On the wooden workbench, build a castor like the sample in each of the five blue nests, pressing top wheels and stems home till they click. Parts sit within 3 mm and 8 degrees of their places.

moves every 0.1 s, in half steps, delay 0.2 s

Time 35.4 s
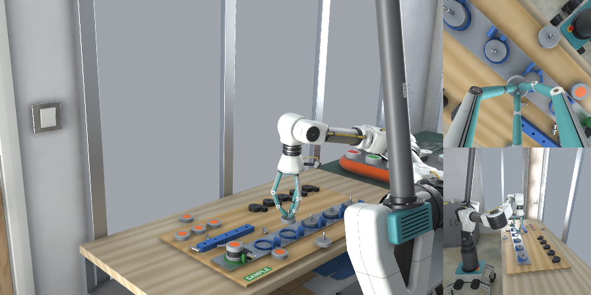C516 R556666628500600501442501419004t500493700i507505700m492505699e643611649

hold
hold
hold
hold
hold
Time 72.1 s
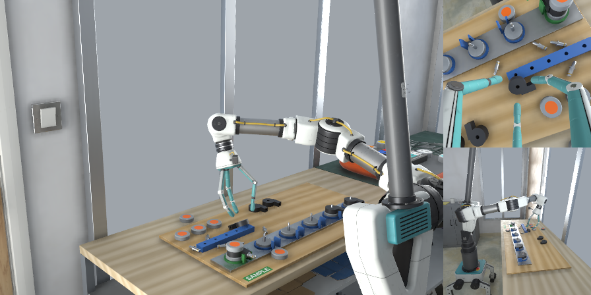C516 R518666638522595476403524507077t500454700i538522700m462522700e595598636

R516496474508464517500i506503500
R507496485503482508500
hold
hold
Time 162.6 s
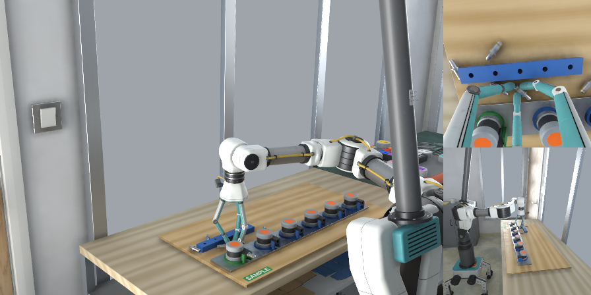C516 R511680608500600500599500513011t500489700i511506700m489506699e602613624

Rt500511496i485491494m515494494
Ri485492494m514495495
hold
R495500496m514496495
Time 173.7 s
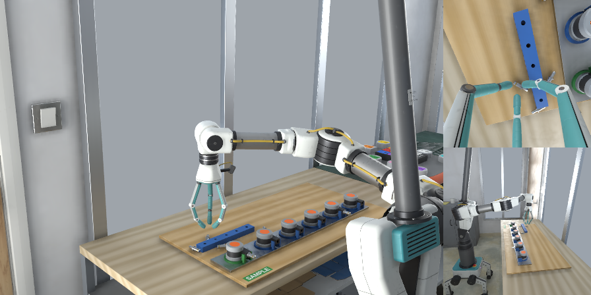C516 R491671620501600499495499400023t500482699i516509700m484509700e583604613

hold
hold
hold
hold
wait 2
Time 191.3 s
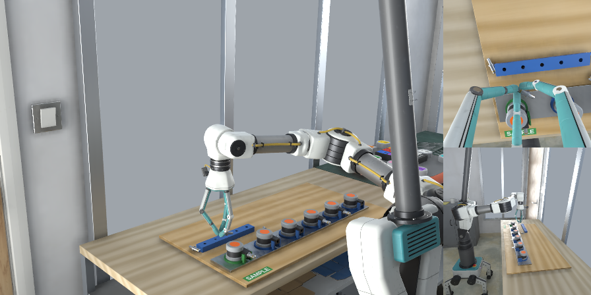C516 R502663599500600501600500495003t500497698i510505698m492504698e591603617

R541488493499594497500e535476510
R542494491499596497500
R542496491501596498500
R542500491501596498500
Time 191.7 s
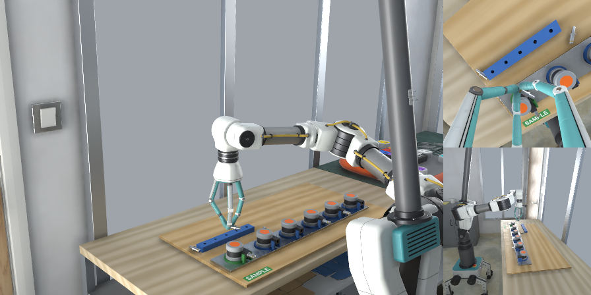C516 R509661598501600500583499444003t500497698i510505698m492504698e597598619

R542500491501596498500e538480509
R542498491499596497500e542478509
R542496491499596497500e541474506
R541498493501596498500
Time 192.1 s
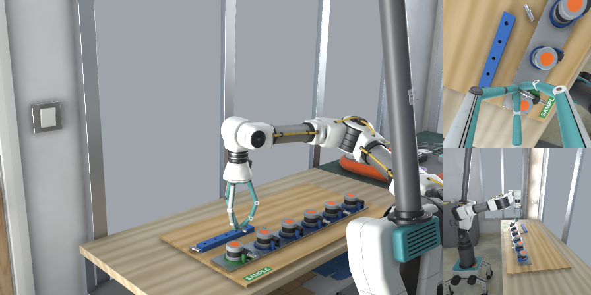C516 R516661597501600500546499411003t500497698i510505698m492504698e603595620

R541498493501598498500
R541498493501598498500
R542498491501596498500t500507497i485493494m515494494e542478504
R542498491499596497500e541474502
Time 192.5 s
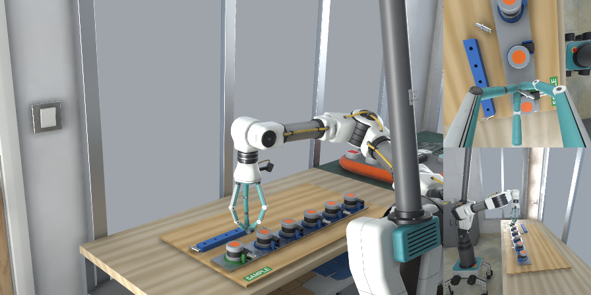C516 R523661596502600499491499400003t500497698i510505698m492504698e610591621

R542498491499596497500
R541496493501596498500
R542498491501596498500
R542498491501596498500e540472494
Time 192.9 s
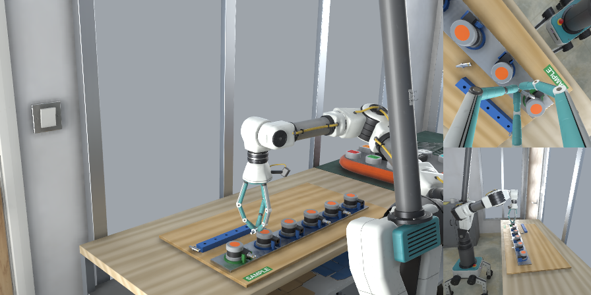C516 R531661595502600498434500425003t500497698i510505698m492504698e617586621

R542498491499598497500
R541496493502598496500
R542498491502596496500
R542498491502596496500e542474491
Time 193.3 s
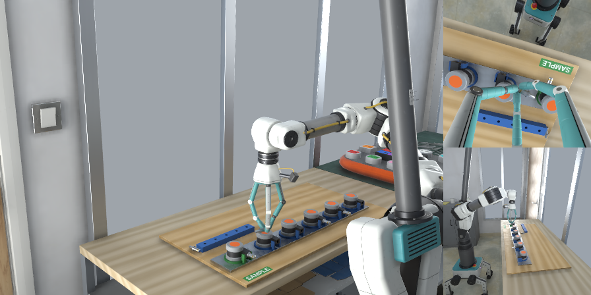C516 R537661594501600497406500467003t500497698i510505698m492504698e624582620

R542498491501596498500e544474490
R542498491501596498500e543472487
R542502491501596498500e543478489
R541514493502596496500e537482491
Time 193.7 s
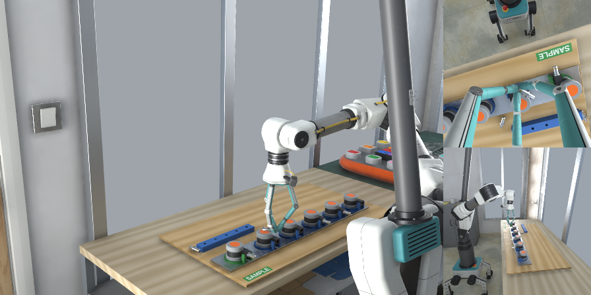C516 R544661593501600497402502522003t500497698i510505698m492504698e631577618

R539530492502592496500e534488494
R529554494501570498500e519504502
R518572495501544498500t500507498i484494494e504518511
R506558496500520500500
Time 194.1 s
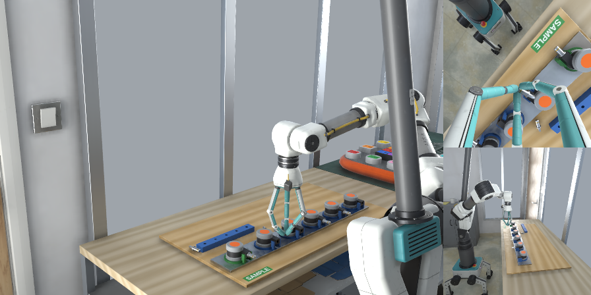C516 R551666592502600497427503568003t500497698i510505698m492504698e636574617

R502532496
R500508496
hold
hold
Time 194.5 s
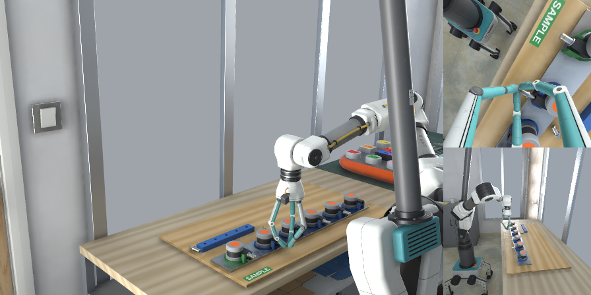C516 R552674592501600497433503575003t500497698i510506698m492504698e636576618

hold
hold
R499498497504498502500
R499500497505496504500
R495500502
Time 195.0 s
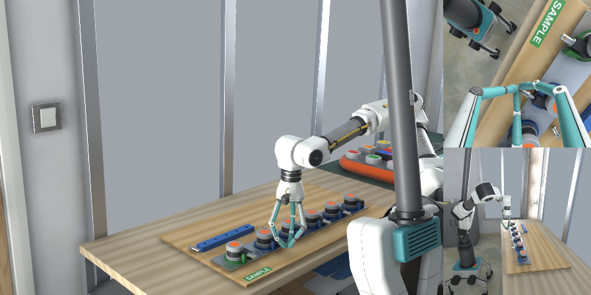C516 R552674592501600498433503574003t500497698i510506698m492504698e636576618

R492500507
R485498513
R483498517
R484498515m516494494
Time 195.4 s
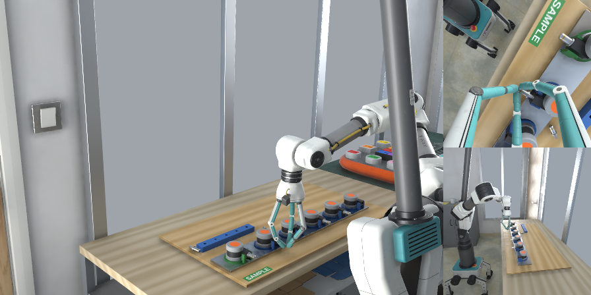C516 R550674594500600499432500573003t500497698i510506698m492504698e636577618

R485498513
hold
hold
hold
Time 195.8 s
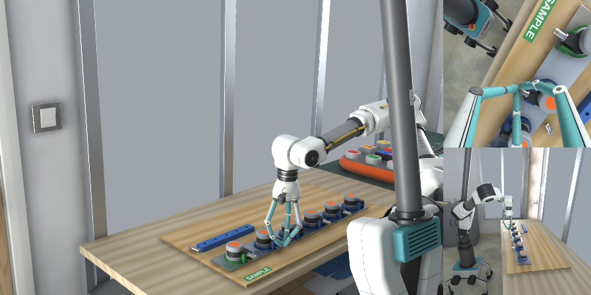C516 R549674596500600499432501573004t500495699i510504698m492503698e634577619

R500498496t500506498i489497496m512497496
R504498491t500502499i496499499m504499499
Rt500499500i501500500m499500500
R503496493t500498500i501500500m499500500
Rt500498500i501501500m498501500
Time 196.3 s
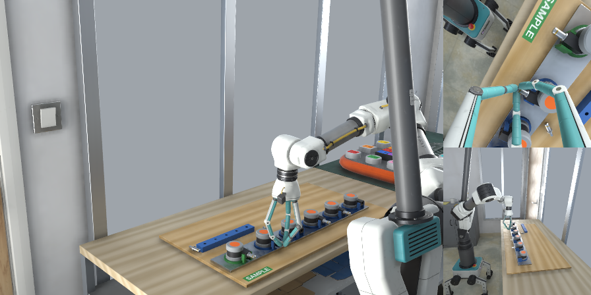C516 R549674595500600499432500573005t500495699i511505698m491504699e635577619

R500488496t500497500i501501500
R500464496t500493500i504503500m496503500
R493438497i503502500m498502500e507476485
R464432501500512500500t500492501i505504501m496504501
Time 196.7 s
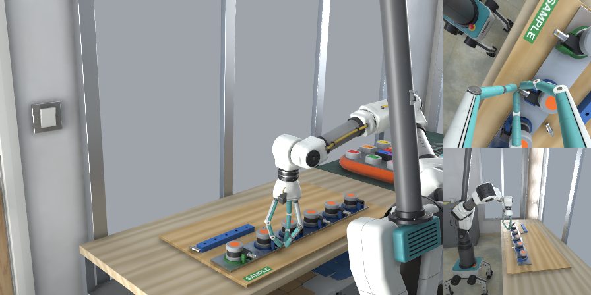C516 R549673595499600499432500573010t500492699i512506699m489505699e635577618

R428442504501524498500i502502501
R394466506501536498500i500501501
R376484506501540498500
R370494506502544501500e379496475
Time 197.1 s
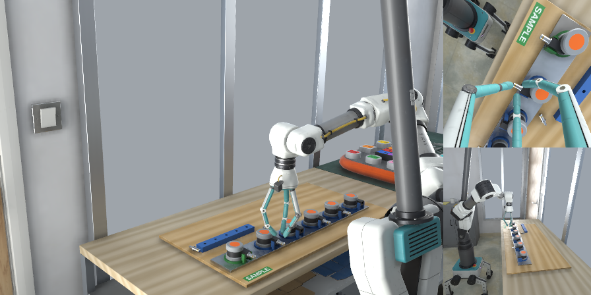C516 R542663596500600499438500579023t500483700i517509699m485508700e627571615

R369498507502544501500e380500469
R369498507502544501500e380506464
R369500507502544501500e383518463
R368500509502544501500e382526459
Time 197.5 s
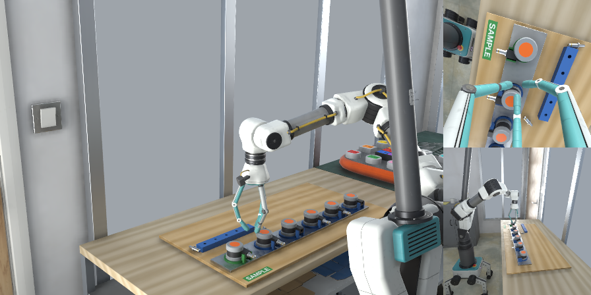C516 R517662597501600500463501593023t500483700i516509700m485509700e606571609

R370500508502544501500e382534454
R372512509502538501500e382544450
R378526507501530503500e384556451
R394542506501518503500
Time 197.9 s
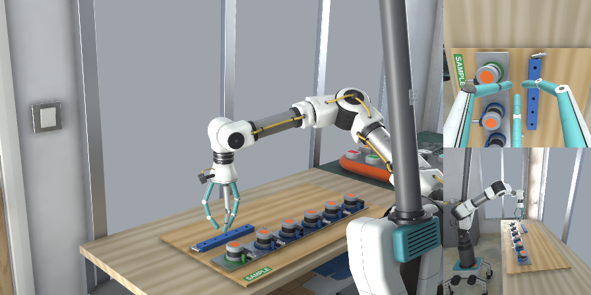C516 R495663599501600499488501599023t500483700i516509700m485509700e585576601

R414546504501510503500
R446534502
hold
hold
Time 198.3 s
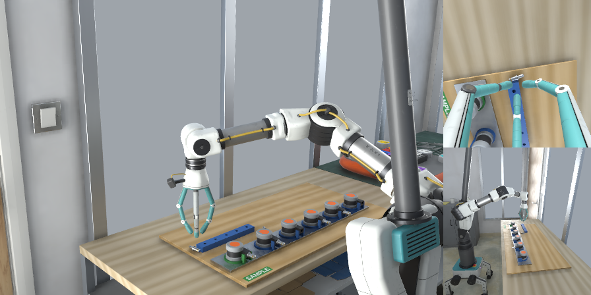C516 R480670600501600499496501600023t500483700i516509700m485509700e570586594

hold
hold
hold
R499520497
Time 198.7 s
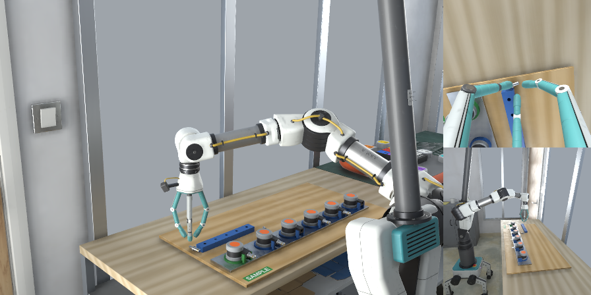C516 R478671600500600500496500600023t500483700i516509700m485509700e570586594

R499542497503498499500
R499552497
R499546497t500503500i497499500m503498500
R502528496t500505500i495497500m505497500e494512499
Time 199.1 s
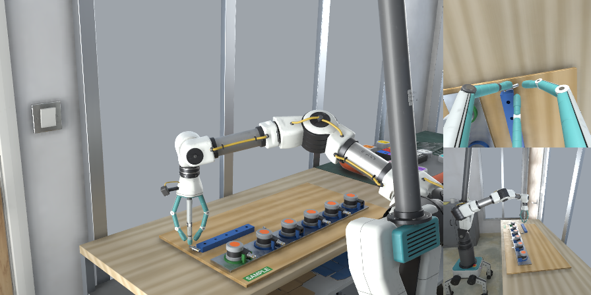C516 R478676600500600500495500600023t500483700i516509700m485509700e569589595

Rt500505500e496510500
Rt500505500i495497500m505497500
Rt500505500i495497500m505497500
R501500498t500505500i495497500m505497500
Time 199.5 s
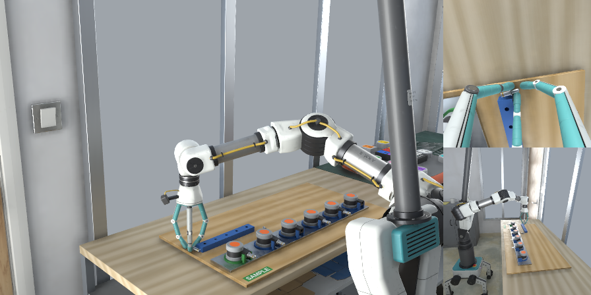C516 R478680600500600501495499600011t500488700i511506700m489506700e569590595

Rt500501500i495497500m501500500
Rt500504498i496498498m505497498
Rt500508497i491495496m510495496
Rt500512495i487493493m516491493
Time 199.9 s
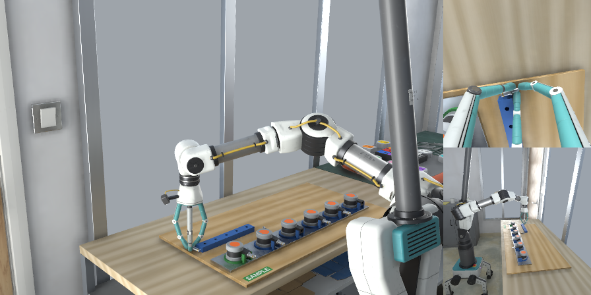C516 R478680601500600501495499600006t500490700i507504700m491505700e569590595

Rt500512496i487492494m516491493
Rm516491493
hold
R495498497
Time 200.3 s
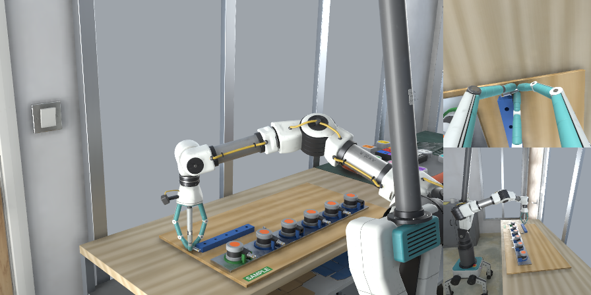C516 R478680600500600501495499600004t500492699i506504699m491505700e569590595

R487498500m515491494
R479500503
R472500507
R476498504
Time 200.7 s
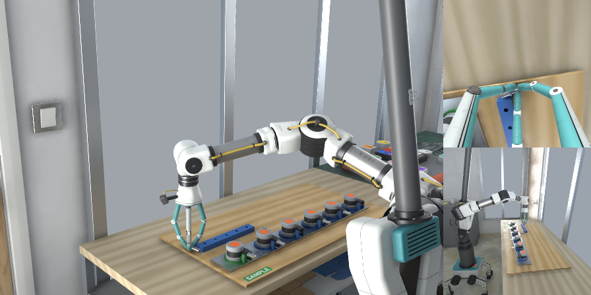C516 R477680601501600501495499600004t500492699i506503699m492505700e567591594

hold
R494498499
hold
Rt500510496i488494495m515489493
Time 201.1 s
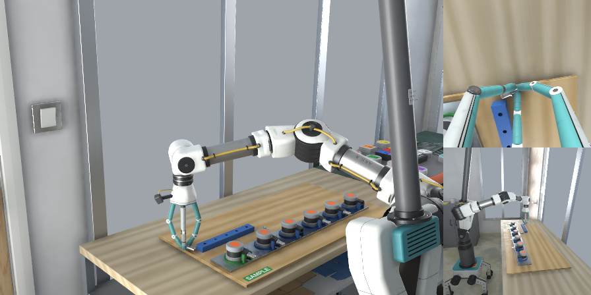C516 R474680602501600501495499600004t500492699i506503699m492505700e564594592

Rt500507498i492497497m510492496
hold
Rm510491496
Rt500507498m509492496
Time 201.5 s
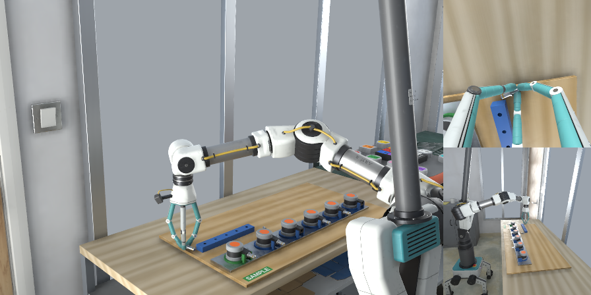C516 R473680602500600501495499600004t500492699i506503699m492505700e564594592

Rt500503499i497499499m504496498
Rt500500499i501500500m500501500
Rt500499500i501501500m499501500
Rt500498500i501501500m499501500
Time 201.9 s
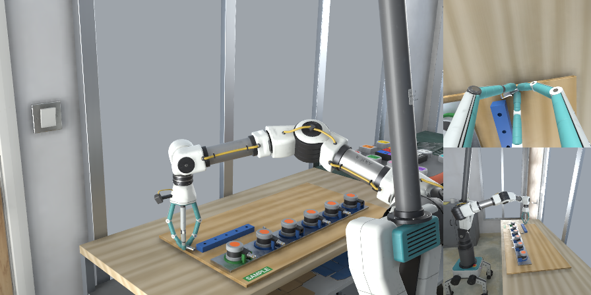C516 R473680602500600501495499600006t500490699i507504699m491506700e564594592

R501496498t500498500i502501500m498501500
R501494498t500496500i503502500m496502500
R501474498500498500500t500493500i507504500m493504500
R502450496500496500500m495502500e500486491
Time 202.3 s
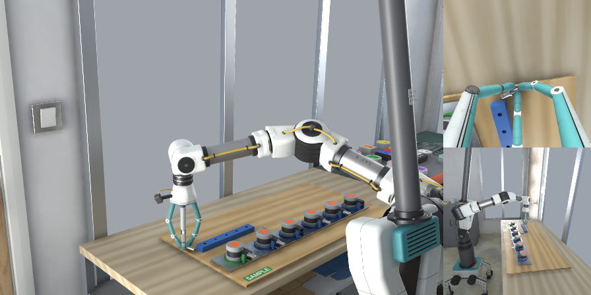C516 R473680602500600501495499600011t500488699i509505699m489507700e565594592

R505444494500476500500e505480494
R512456488500452500500e512484503
R517476486498430499500i501501500e515498516
R519488487498420499500e521502521
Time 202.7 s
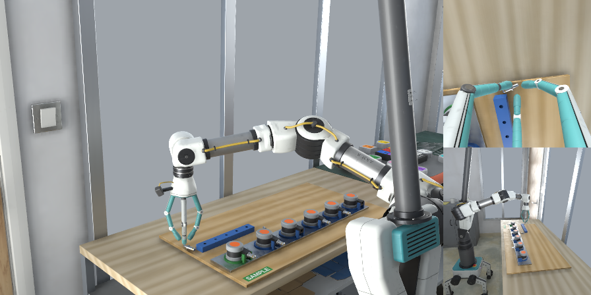C516 R474672601500600501483499599023t500482699i515508699m484509700e566590592

R520496485498418499500e516510523
R518496484500418500500e518510524
R518498484500424500500e517510521
R517498488500432500500e514508517
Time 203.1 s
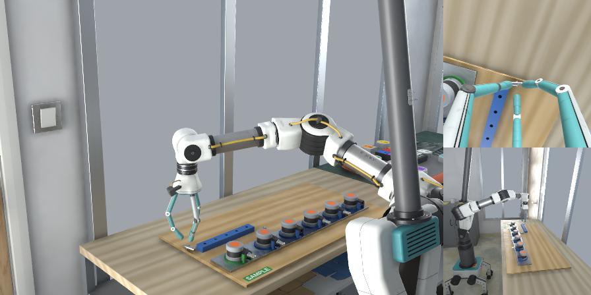C516 R478671599500600500436500576024t500482699i516509699m484509700e570590596

R511498490500452500500
hold
R502498496500490500500
R501498498
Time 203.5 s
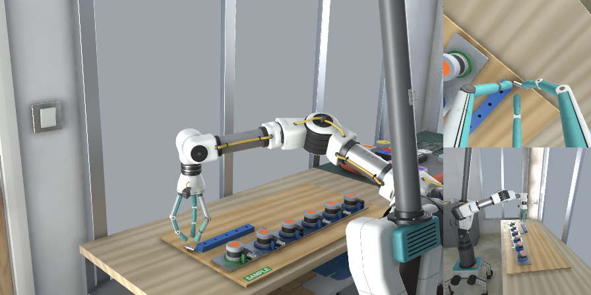C516 R480671598500600500418500557024t500482699i516509699m484509700e572590598

hold
hold
R501516498500502500500
R504532500
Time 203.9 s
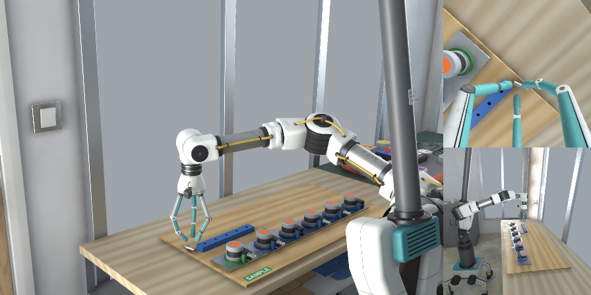C516 R480671598500600500417500556024t500482699i516509699m484509700e572590599

R504542500
R503540499500502500500
R500532496
R500526496t500503500i498499500m503498500
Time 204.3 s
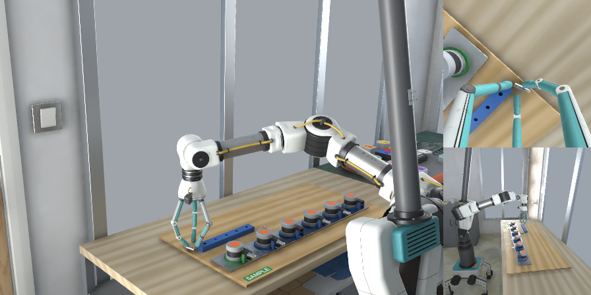C516 R480677598500600500418500557024t500482699i516509699m484509700e572593600

R501516498t500505500i496498500m505497500
R502510496t500505500m505497500
Rt500505500i496498500m505497500
Rt500505500i496498500m505497500
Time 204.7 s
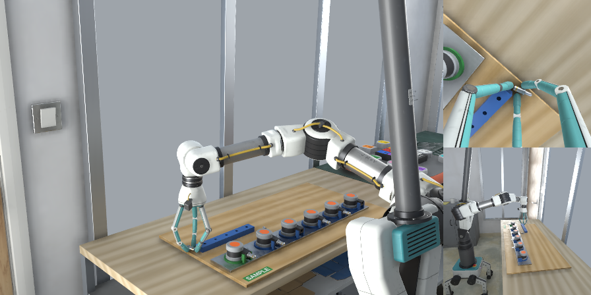C516 R480680599500600500418500558016t500486699i513507699m487508700e572595601

Rt500505500i496498500
Rt500501500i500499500m504497500
Rt500504498i495496498m506497498
Rt500508496i489493495m512493495
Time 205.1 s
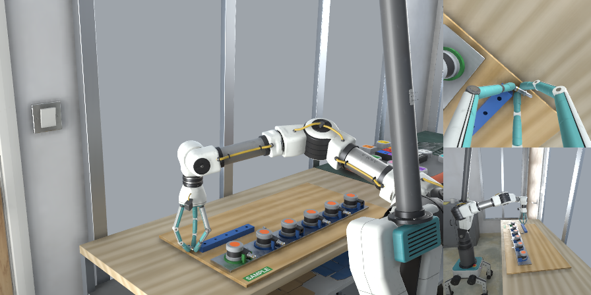C516 R480680598500600500418500558011t500489700i511507700m489506700e572595601

Rt500513495i484491493m516491493
R500506496t500511496
hold
R500500496m515493495e494500495
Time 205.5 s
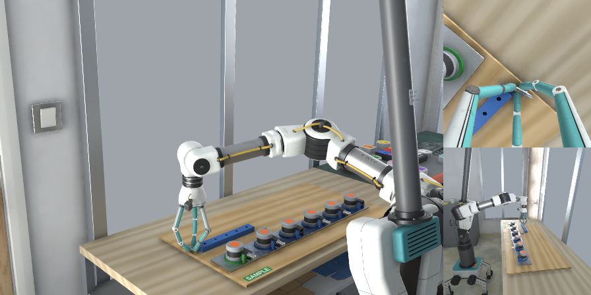C516 R480680598499600500418500558007t500491698i510505698m491505698e572595601

R500472496e495488491
R503440495e501474489
R510402498e510460492
R527388499500502500500t500509497i484494494m515492493e524448496
R561410506498506499500
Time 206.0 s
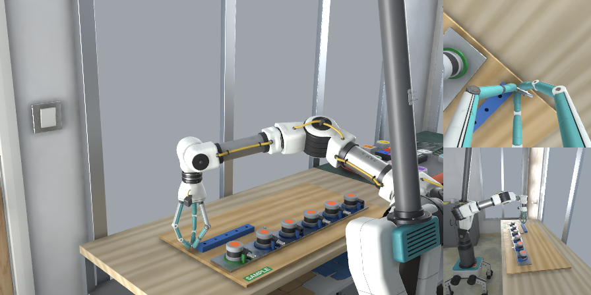C516 R481670598500600500418500558007t500492698i510505698m491506699e573590599

R596446512499510497500
R626478514499510497500e608460557
R633494518499510497500
R636496517498512499500
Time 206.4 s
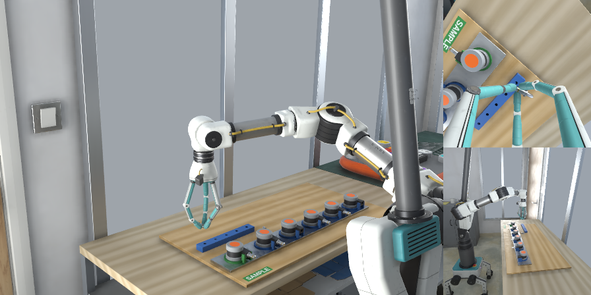C516 R494661600500600500421500561007t500492698i509505698m491505699e586581605

R635496514498512499500
R635498514498512499500e624482538
R635498514499512497500t500508497i484495494m516492493
R634500516499512497500
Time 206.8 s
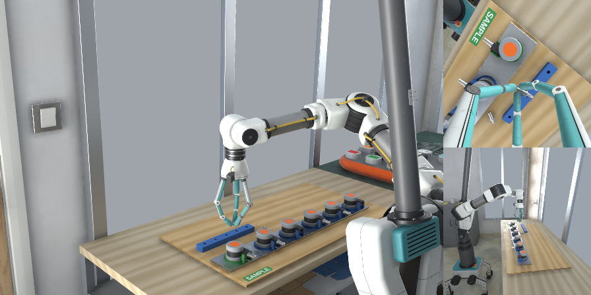C516 R517661603500600499425500566007t500492698i509505698m491505699e608577614

R632498515499512497500
R634498516499510497500e626504514
R634498516497510497500
R633498513499512497500
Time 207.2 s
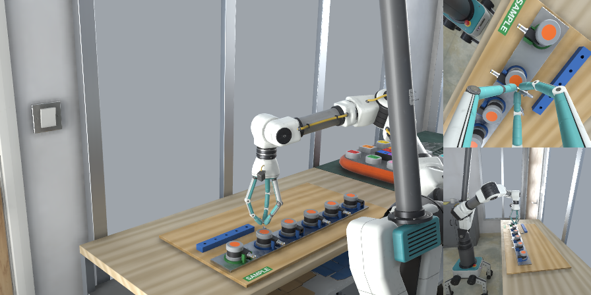C516 R540661607500600499430501571007t500492698i509505698m491505699e630576618

R632500515499512497500i483495494
R626516514499512497500e623532496
R613532513499510497500
R579558506
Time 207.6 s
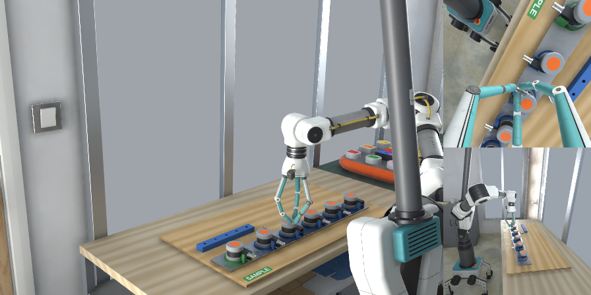C516 R563662610501600498435502576007t500492698i509506698m491505699e653579618

R541572502
R514558498
hold
R499506497t500507498i483495494m518493493
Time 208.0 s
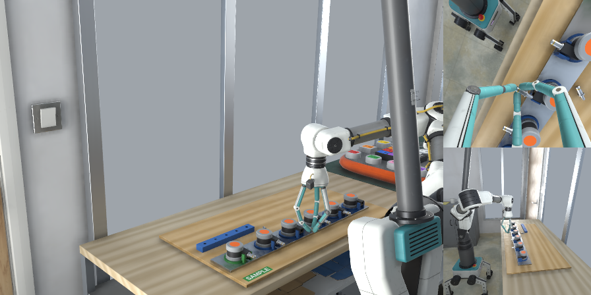C516 R573673611502600497437503578007t500492698i509506698m491505699e662586619

hold
hold
R499498497
R499498497
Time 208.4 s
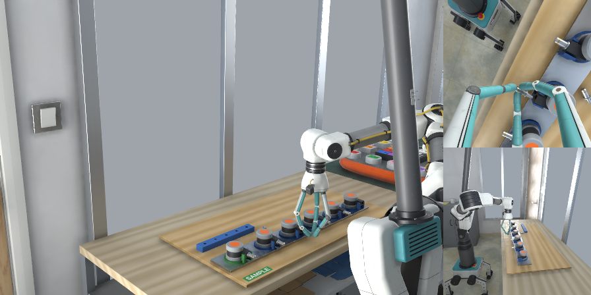C516 R573674611502600497437503578007t500492698i509506699m491506699e662586619

R496498498502496501500
R493500501504492502500
R489500506
R487500509504496502500
R483498512
